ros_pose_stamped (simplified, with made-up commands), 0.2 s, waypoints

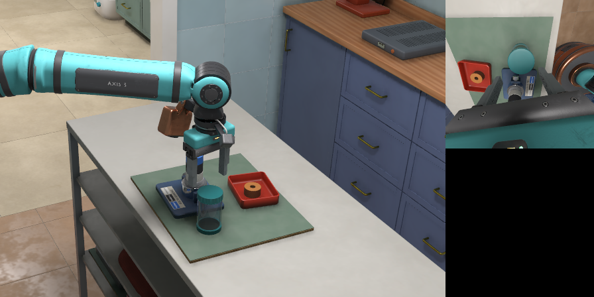R 759 -94 141, 0 0 -100, -87 -50 0, 76. Camera 536 -1515 1024, 15 86 -49, 99 -15 4
pose: {position: {x: 0.7586, y: -0.0936, z: 0.1408}, orientation: {x: -0.866, y: 0.500, z: 0.001, w: 0.002}}
gripper: {position: 0.0763}

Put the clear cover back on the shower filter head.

pose: {position: {x: 0.7618, y: -0.1164, z: 0.1322}, orientation: {x: -0.884, y: 0.467, z: 0.002, w: 0.001}}
